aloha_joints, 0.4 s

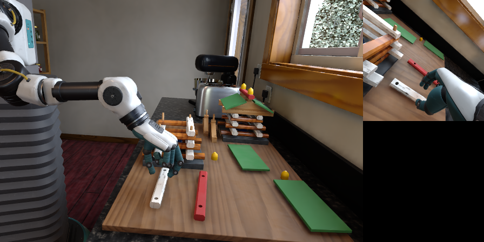R joints 24 50 63 44 -57 2, 485 -653 70, 2 -1 -100, 92 -38 2, 33, tips 15 23 125, 23 71 126, 6 70 126, -10 40 66, -21 39 60. Torso joints 460. Base. Camera 342 -1191 366, 31 91 -28, 95 -31 6
[0.412, 0.881, 1.103, 0.764, -0.994, 0.040, 0.34, 0.015, 0.023, 0.125, 0.023, 0.071, 0.126, 0.006, 0.070, 0.126, -0.010, 0.040, 0.066, -0.021, 0.039, 0.060, 0.460, 0.000, 0.000, 0.000]

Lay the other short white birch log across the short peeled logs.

[0.416, 0.837, 1.038, 0.735, -0.933, 0.003, 0.34, 0.015, 0.022, 0.125, 0.023, 0.072, 0.126, 0.006, 0.070, 0.126, -0.010, 0.041, 0.066, -0.021, 0.039, 0.059, 0.460, 0.000, 0.000, 0.000]
